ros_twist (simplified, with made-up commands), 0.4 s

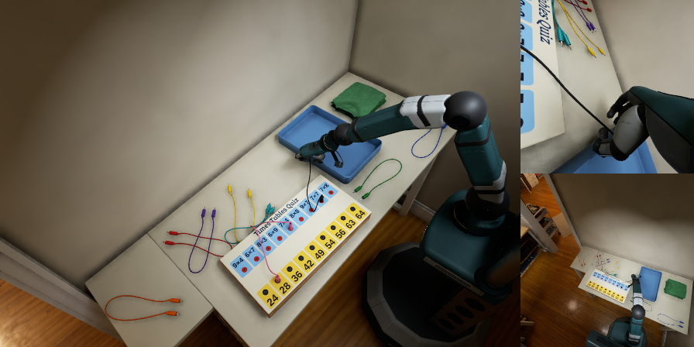R 626 119 65, 12 -21 -97, 87 50 0, 13, tips 17 27 107, 17 67 108, 6 43 74. Base. Camera 155 825 1098, 45 -41 -79, -75 -66 -8

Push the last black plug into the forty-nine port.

twist: {linear: {x: -0.001, y: -0.001, z: -0.032}, angular: {x: 0.00, y: 0.00, z: 0.00}}
gripper: {position: 0.005}
thumb: {thumb_x: 0.000, thumb_y: 0.013, thumb_z: 0.000}
index: {index_x: 0.001, index_y: -0.019, index_z: 0.000}
middle: {middle_x: 0.000, middle_y: 0.000, middle_z: 0.000}
cmd_vel: {linear: {x: 0.000, y: 0.000}, angular: {z: 0.000}}
